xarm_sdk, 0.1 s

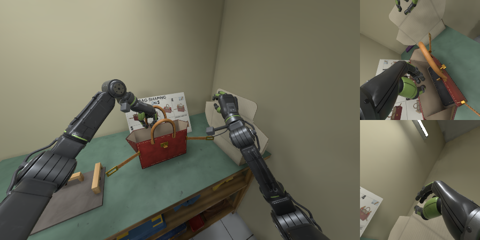R 625 -238 1145, 95 0 -32, 32 0 95, 12, tips 15 34 124, 23 61 125, 6 61 125, -10 40 66, -21 39 59. L 612 88 1042, 10 5 -99, -37 93 1, 9, tips 15 -36 124, 24 -59 125, 6 -60 125, -10 -41 66, -21 -39 59. Base. Camera 113 -11 1371, 85 -9 -52, -11 -99 0
right.set_servo_cartesian([625.2, -237.7, 1145.4, 108.8, 0.1, 90.0])
right.set_gripper_position(108)
right.move_thumb(15.2, 33.9, 123.7)
right.move_index(23.4, 61.1, 124.6)
right.move_middle(6.0, 61.1, 124.6)
right.move_ring(-9.7, 40.3, 65.8)
right.move_little(-21.3, 39.2, 59.3)
left.set_servo_cartesian([611.8, 88.4, 1042.4, 179.4, 6.5, -158.5])
left.set_gripper_position(77)
left.move_thumb(15.1, -35.9, 123.7)
left.move_index(23.6, -59.3, 125.1)
left.move_middle(6.0, -59.9, 124.7)
left.move_ring(-9.9, -40.5, 65.6)
left.move_little(-21.3, -38.9, 59.0)
base.move(0.0, 0.0, 0.0)

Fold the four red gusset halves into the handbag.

right.set_servo_cartesian([634.6, -223.9, 1122.0, 118.0, 0.1, 90.0])
right.set_gripper_position(0)
right.move_thumb(16.3, 45.3, 120.4)
right.move_index(22.4, 53.7, 123.6)
right.move_middle(6.1, 53.6, 122.5)
right.move_ring(-9.7, 40.4, 64.9)
right.move_little(-21.1, 39.2, 59.3)
left.set_servo_cartesian([594.3, 135.0, 1049.0, 182.1, 6.7, -156.7])
left.set_gripper_position(4)
left.move_thumb(15.7, -39.7, 123.0)
left.move_index(23.0, -56.8, 124.4)
left.move_middle(6.0, -56.9, 124.7)
left.move_ring(-9.9, -40.2, 63.6)
left.move_little(-21.2, -38.8, 58.0)
